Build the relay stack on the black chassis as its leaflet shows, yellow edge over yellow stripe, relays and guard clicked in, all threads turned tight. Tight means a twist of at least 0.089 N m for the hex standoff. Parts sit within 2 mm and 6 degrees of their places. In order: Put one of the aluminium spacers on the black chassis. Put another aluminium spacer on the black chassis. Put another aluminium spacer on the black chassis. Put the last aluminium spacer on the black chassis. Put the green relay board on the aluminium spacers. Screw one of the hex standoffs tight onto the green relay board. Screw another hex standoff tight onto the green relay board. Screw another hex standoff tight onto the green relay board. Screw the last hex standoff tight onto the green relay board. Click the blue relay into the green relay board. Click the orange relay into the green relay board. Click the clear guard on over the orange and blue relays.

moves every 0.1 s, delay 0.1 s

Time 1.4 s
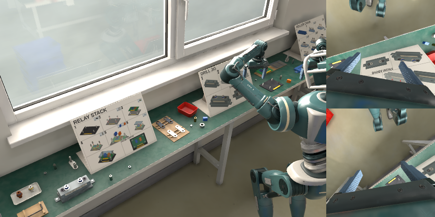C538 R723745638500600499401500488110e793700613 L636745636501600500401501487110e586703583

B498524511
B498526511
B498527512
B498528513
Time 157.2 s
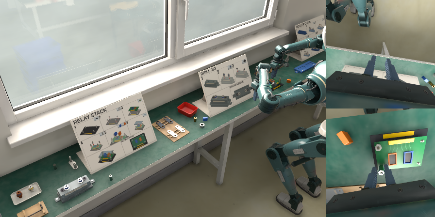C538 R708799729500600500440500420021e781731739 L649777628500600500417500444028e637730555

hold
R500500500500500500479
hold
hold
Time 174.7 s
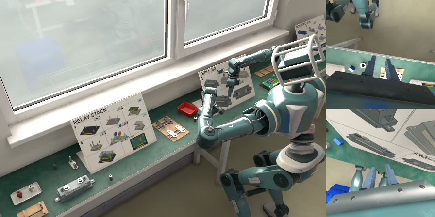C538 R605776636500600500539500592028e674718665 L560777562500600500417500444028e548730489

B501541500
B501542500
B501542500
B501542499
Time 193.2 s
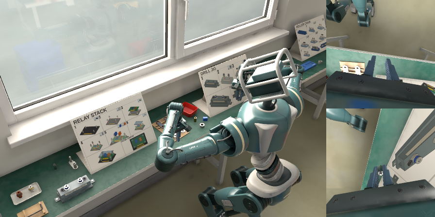C538 R625786640501600500407501538012e699731634 L518777532500600500416500445028e505730459

R525500522500498501500
R534499530500497500500
R540499535500497500500
R541500536501497500500
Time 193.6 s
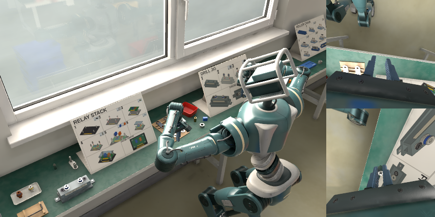C538 R638785651500600499406500534012e709733628 L518777532500600500416500445028e505730459

R541500536501497499500
R541500535500496499500
R541500535500496500500
R542499536501497500500
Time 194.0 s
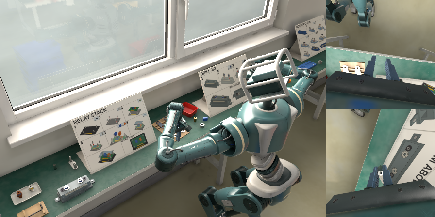C538 R656786667500600499404500529012e716734623 L518777532500600500416500445028e505730459

R542499536501497499500
R541500535500497499500
R541500536500497500500
R541500536501496500500
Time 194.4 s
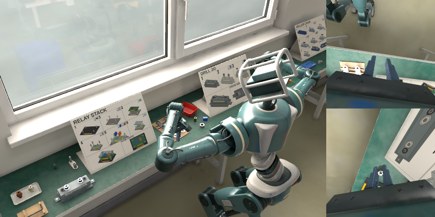C538 R674785682500600499403500525012e717735622 L518777532500600500416500445028e505730459

R540500536501496499500e492497506
R539502535501497499500e488496509
R536507533501497500500e485498512
R531513528501497500500e485501512
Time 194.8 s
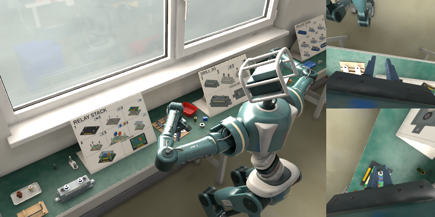C538 R691787697500600499402500520012e713734625 L518777532500600500416500445028e505730459

R519517519
R508518509
R501513503
R500506501
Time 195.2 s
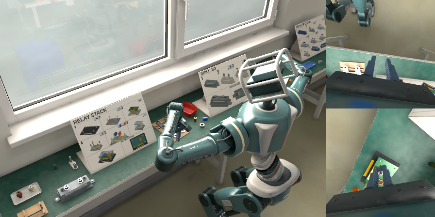C538 R696793702500600500402500518012e709735628 L518776532500600500416500445028e505730459

R499502500
hold
hold
R500500500
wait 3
R500503497
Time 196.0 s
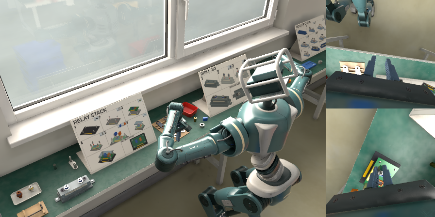C538 R696794702500600500402500518012e709735628 L518777532500600500416500445028e505730459

R499506494
R499507494
R500506496499500500500
R500506498
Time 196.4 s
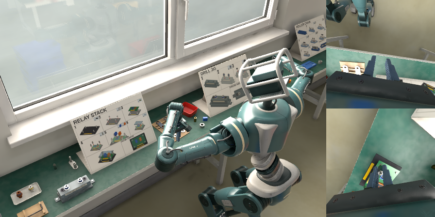C538 R696797699500600500402500518012e711736627 L518777532500600500416500445028e505730459

R500505499
R500505500
R500504500
R500503500
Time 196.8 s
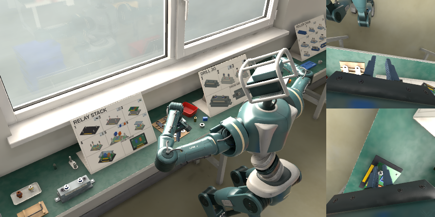C538 R696799699501600499402501518012e711736627 L518777532500600500416500445028e505730459

hold
hold
R500502500500522501500
R500502500500544501500
R500502500500553501500
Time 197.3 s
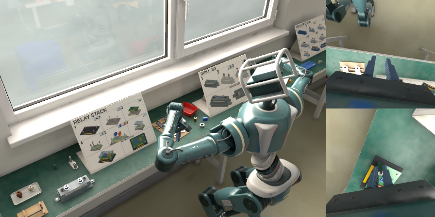C538 R696799699500600500408500539012e711736627 L518777532500600500416500445028e505730459

R500502500500554501500
R500502500500554501500
R501502500499554501500
R501502500499554501500
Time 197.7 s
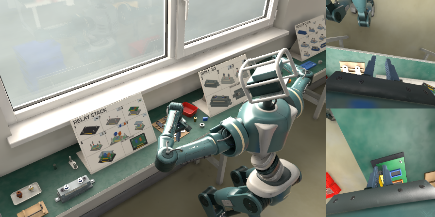C538 R696799699501600500462500592012e711737627 L518777532500600500416500445028e505730459

R501502500500554501500e500497500 Le500501500
R501502500500555501500
R501502500499555501500
R501502500499554500500
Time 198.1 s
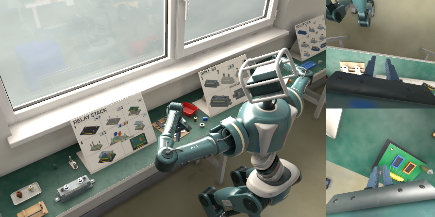C538 R696799700500600500539500592012e711736627 L518777532500600500416500445028e505730459

R501502500499554500500
R501502499499554501500
R501502499499554501500
R501502499499554500500
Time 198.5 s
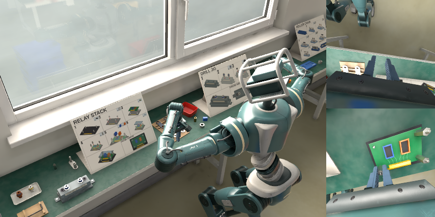C538 R696799700500600500593500537012e711736627 L518777532500600500416500445028e505730459

R501502499499554501500
R501502499499554501500
R501502499498554501500
R501501499498554501500e500497501
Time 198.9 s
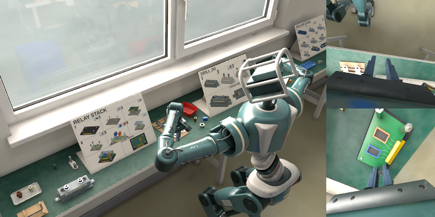C538 R696799700501600501592500460012e711737627 L518777532500600500416500445028e505730459

R500501499499554501500
R500501499499554501500
R500501499499554501500
R500501499499554501500
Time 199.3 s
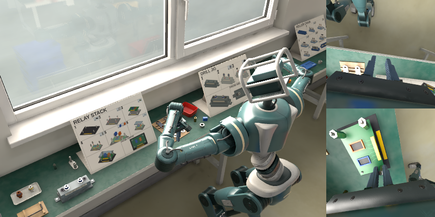C538 R696799700501600500536500407012e711736627 L518777532500600500416500445028e505730459

R500501499499554501500
R500501499499554501500
R500500499499553501500
R499499499499553501500
